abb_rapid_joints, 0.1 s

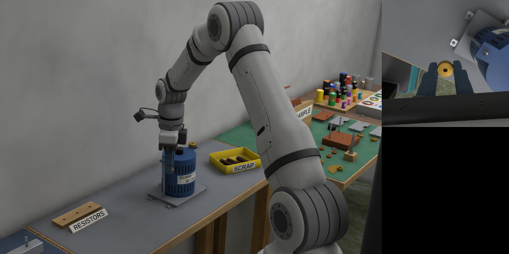R joints 37 40 93 0 47 -58, 526 -350 941, 0 0 -100, 36 -93 0, 23. Torso joints 541. Camera -109 852 1603, 40 -84 -37, -90 -44 4
MoveAbsJ [36.9,40.4,93.0,0.0,46.5,-58.0], vmax, fine, tool0;
g_MoveTo 23.2;
Set_torso [541.2];

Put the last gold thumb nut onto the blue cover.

MoveAbsJ [37.5,40.8,83.4,0.0,55.8,-78.6], vmax, fine, tool0;
g_MoveTo 13.4;
